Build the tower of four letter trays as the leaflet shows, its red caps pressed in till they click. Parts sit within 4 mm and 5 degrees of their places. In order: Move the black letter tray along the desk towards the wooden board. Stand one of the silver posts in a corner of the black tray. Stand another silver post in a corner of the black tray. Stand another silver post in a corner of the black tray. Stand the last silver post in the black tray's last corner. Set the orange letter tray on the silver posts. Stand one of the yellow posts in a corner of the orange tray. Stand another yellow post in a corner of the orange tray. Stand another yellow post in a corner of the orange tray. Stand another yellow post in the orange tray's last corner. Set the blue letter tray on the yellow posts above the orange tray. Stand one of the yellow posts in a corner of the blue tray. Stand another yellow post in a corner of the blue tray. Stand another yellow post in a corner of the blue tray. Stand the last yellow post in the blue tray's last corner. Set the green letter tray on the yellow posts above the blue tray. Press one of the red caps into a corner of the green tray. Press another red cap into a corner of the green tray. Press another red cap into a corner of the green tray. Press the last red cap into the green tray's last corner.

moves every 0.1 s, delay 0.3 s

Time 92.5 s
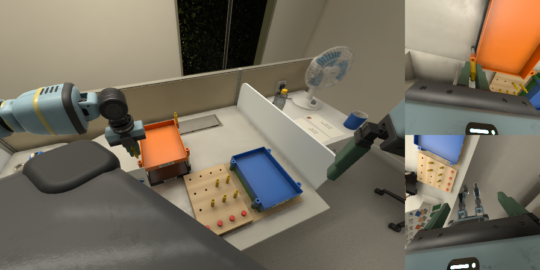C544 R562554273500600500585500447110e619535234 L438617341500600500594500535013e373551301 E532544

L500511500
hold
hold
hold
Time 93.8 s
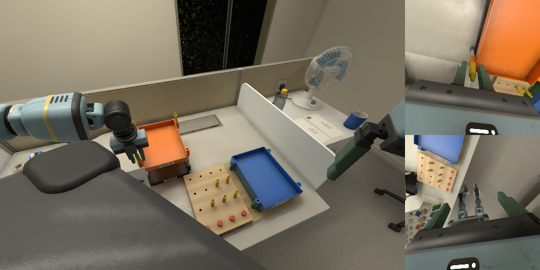C544 R562554273500600500585500447110e619535234 L438625340500600501594499535026e373551302 E532544

L525468495
L541485493
L549500491e531480538
L551508491e538478539
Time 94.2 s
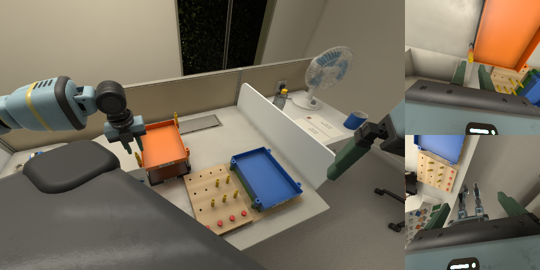C544 R562554273500600500585500447110e619535234 L441609339501600501594499535029e373551302 E532544

L551513490
L550516489
L547520488
L545524485
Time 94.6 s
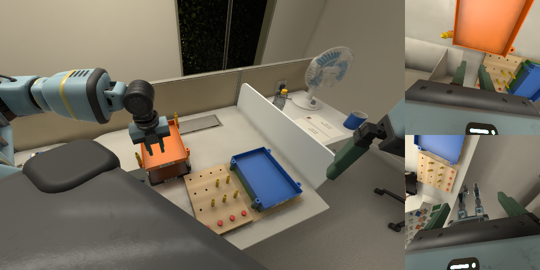C544 R562555274500600500585500447110e619535234 L462610336500600501594500535029e386543317 E532544

L542526482e548502523
L541528481e549505519
L538529478e548511515
L536528474e548514512
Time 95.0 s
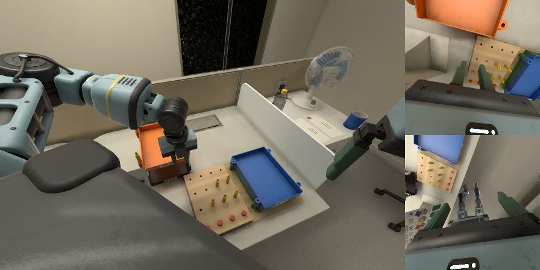C544 R562554273500600500585500447110e619535234 L480618330499600500594501535029e407540331 E532544

L535529472500500499500e548517509
L533527473
L526525479
L518522485
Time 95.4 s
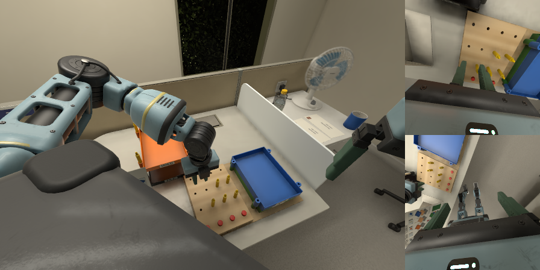C544 R562555274500600499585500447110e619535234 L499632319499600500594501535029e429544338 E532544

L509513492
hold
hold
hold
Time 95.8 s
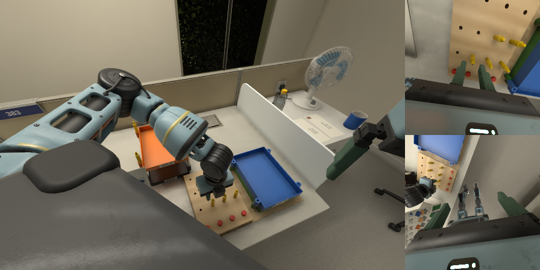C544 R562554273500600500585500447110e619535234 L508641311500600500594500535029e446552340 E532544

hold
hold
L500514501
L500528501
L500533500
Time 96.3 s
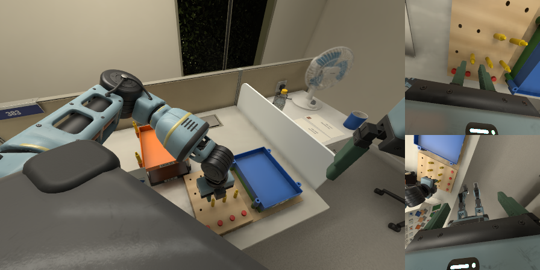C544 R562554273500600500585500447110e619535234 L509642310500600500594500535029e447553339 E532544

L500530500e507516497
L500521500
L500510500
hold
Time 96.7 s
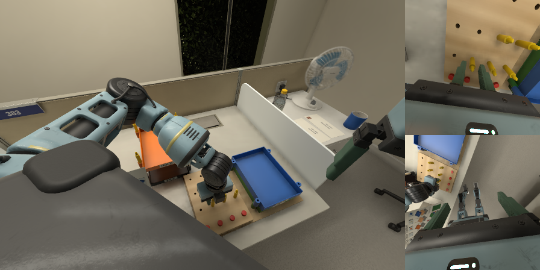C544 R562554273500600500585500447110e619535234 L509650311500600500594500535029e448559339 E532544

hold
L500500500500500500471
hold
hold
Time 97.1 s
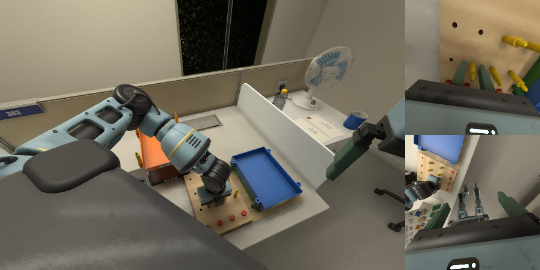C544 R562555274500600500585500447110e619535234 L509658311500600500594500535029e450562338 E532544

hold
L500498500
L500489500
L499479502
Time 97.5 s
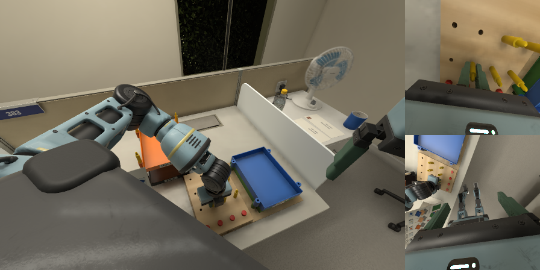C544 R562555274500600500585500447110e619535234 L509658311500600500594500535013e450562338 E532544

L494469511
L488464520
L483464530
L479467536e466474499
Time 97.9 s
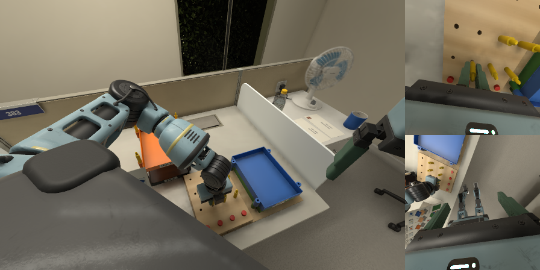C544 R562555274500600500585500447110e619535234 L509653311500600500594500535013e449559339 E532544

L478469539
L478471540
L477472541
L477472541
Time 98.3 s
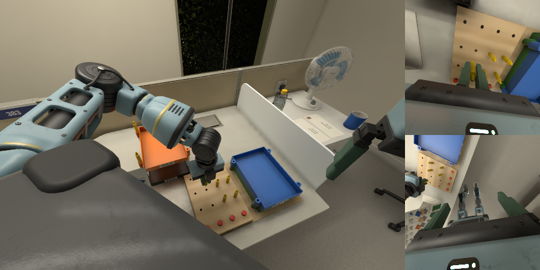C544 R562555274500600500585500447110e619535234 L501636325501600500594499535013e435549339 E532544

L477472540
L478474539500499501500e480488493
L482481534
L486489527
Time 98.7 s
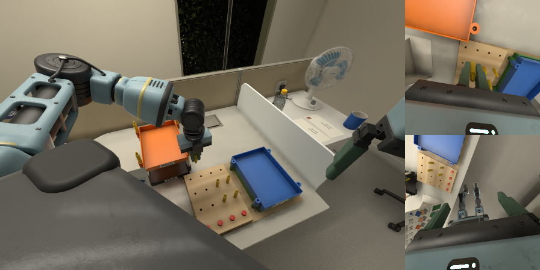C544 R562555274500600500585500447110e619535234 L493625341501600500594499535013e421542337 E532544

L492496515
hold
L500500500
hold
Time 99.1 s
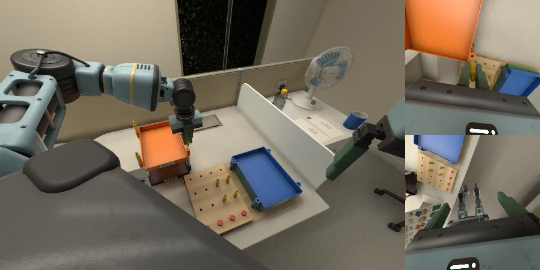C544 R562555274500600500585500447110e619535234 L484617357500600500593500536013e414539334 E532544

L500502500
L499510500
L499519501
L499522501
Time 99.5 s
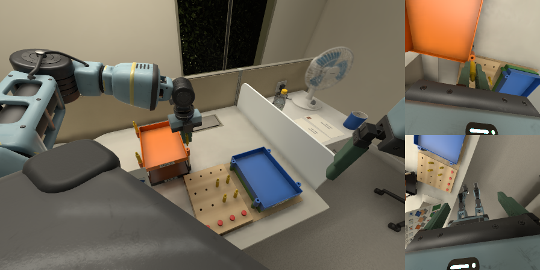C544 R562555274500600500585500447110e619535234 L484617357500600500593500536013e414539334 E532544

L500520500
L500511499
L500503500
hold
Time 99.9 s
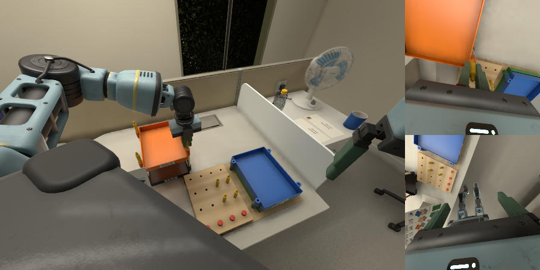C544 R562555274500600500585500447110e619535234 L483625357500600500593500536013e415542335 E532544

hold
L500500500500501500513
hold
hold
hold
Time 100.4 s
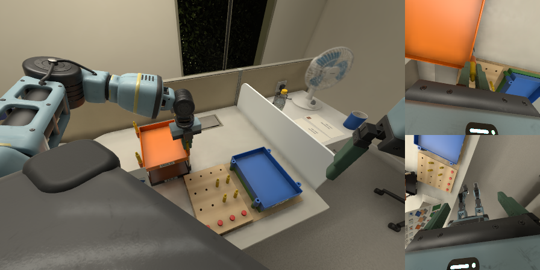C544 R562555274500600500585500447110e619535234 L483626357500600500593500536013e415543335 E532544

L500498500
L500487499
L502475496e496487498
L509468485500499499503
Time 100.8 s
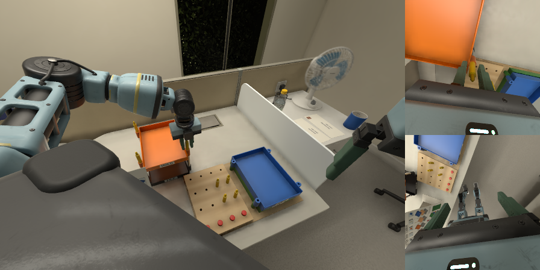C544 R562555274500600500585500447110e619535234 L483626357500600500594500535026e415543335 E532544

L516472473
L524490465500500500500
L530512461e527499508
L535524464e538504510
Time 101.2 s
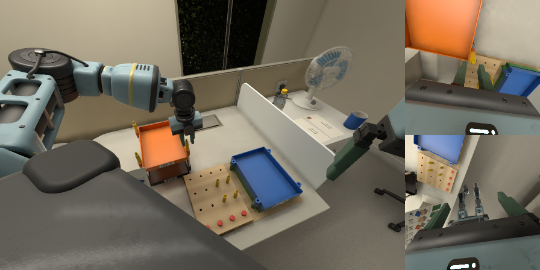C544 R562554273500600500585500447110e619535234 L485617354501600500593499535026e414539334 E532544

L540526470e545508510
L544528478e550513509
L547527487e552515506
L548526498e552517501
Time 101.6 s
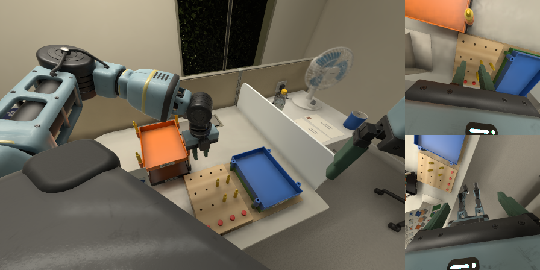C544 R562555274500600500585500447110e619535234 L500621337500600500593500536029e425538337 E532544

L549525506500501500500
L548523514
L545523518
L539517520500500499500
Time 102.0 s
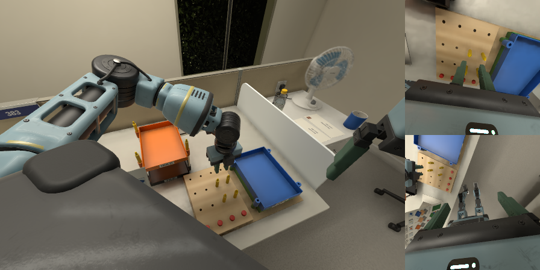C544 R562554274500600500585500447110e619535234 L520632333500600500593500535029e448545340 E532544

L529513517
L515507510
L504502504
hold
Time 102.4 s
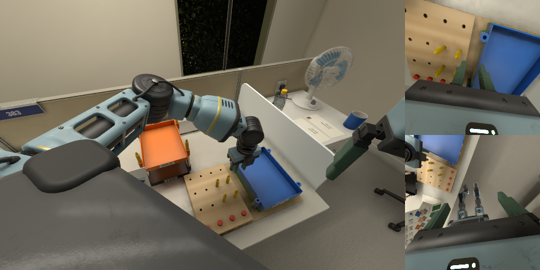C544 R562555274500600500585500447110e619535234 L538641340500600499594501535029e467554336 E532544

hold
hold
hold
L500500501
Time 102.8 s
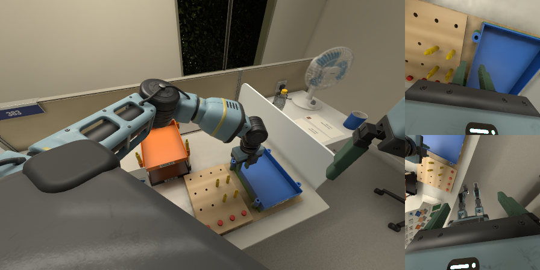C544 R562555274500600500585500447110e619535234 L541643342500600500594500535029e471557334 E532544

hold
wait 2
L500514501500501500494e504505498
L501527502500501500489
L501529501
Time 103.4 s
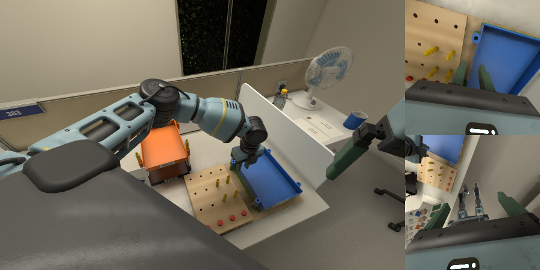C544 R562555274500600500585500447110e619535234 L541643342500600500594500535029e471557334 E532544

L501523501
L500514501
hold
hold
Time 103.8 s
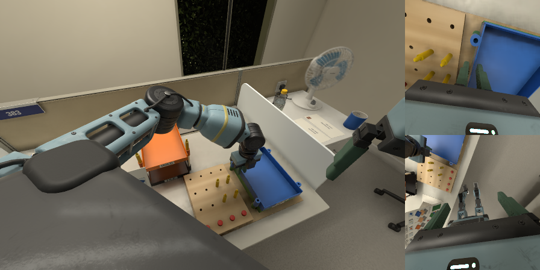C544 R562555274500600500585500447110e619535234 L541651342500600500594500534018e473561333 E532544

hold
L500500500500500500482
hold
hold
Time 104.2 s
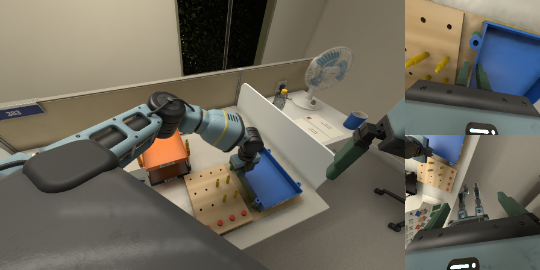C544 R562555274500600500585500447110e619535234 L541655343500600500594500534018e474564332 E532544

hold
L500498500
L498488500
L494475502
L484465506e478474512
